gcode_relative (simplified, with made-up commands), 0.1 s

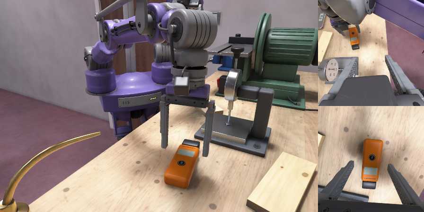R 713 -96 63, 6 -6 -100, -68 -74 0, 80. L 499 -11 257, 37 -44 -82, -76 -64 0, 66. Camera 1059 -289 328, -86 33 -39, 37 93 -2

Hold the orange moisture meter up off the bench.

T1 G91 G1 X0.3 Y-0.3 Z-11.9
